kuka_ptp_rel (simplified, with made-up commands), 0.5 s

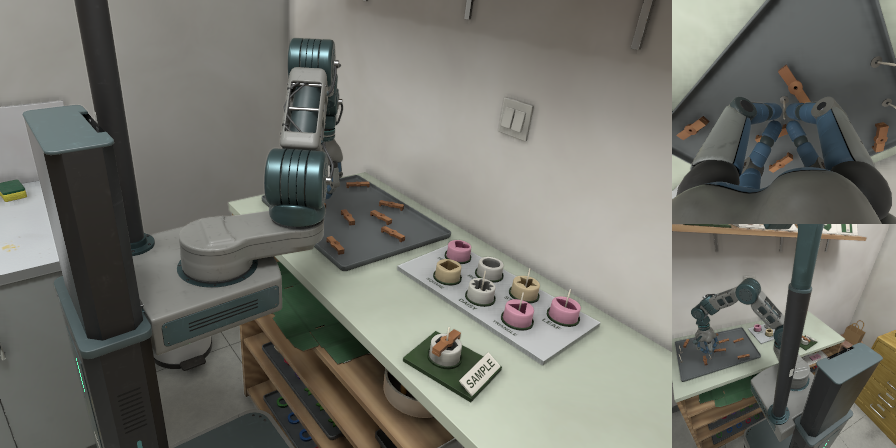R joints 13 -62 38 90 0 52 46, 506 297 76, 0 0 -100, 100 7 0, 17, tips 0 -17 158, 18 0 158, 0 18 158, -18 0 157. Torso joints 589. Base. Camera -273 -868 713, 51 72 -47, 82 -57 3

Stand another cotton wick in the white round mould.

PTP_REL {A1 -0.09, A2 0.11, A3 1.15, A4 0.19, A5 0.00, A6 -1.35, A7 -0.02}
GRIP(0.0)
SET_thumb({thumb_x 0.0, thumb_y 6.1, thumb_z 0.2})
SET_index({index_x -5.5, index_y 0.0, index_z 0.2})
SET_middle({middle_x 0.0, middle_y -6.7, middle_z 0.2})
SET_ring({ring_x 5.2, ring_y 0.0, ring_z 0.1})
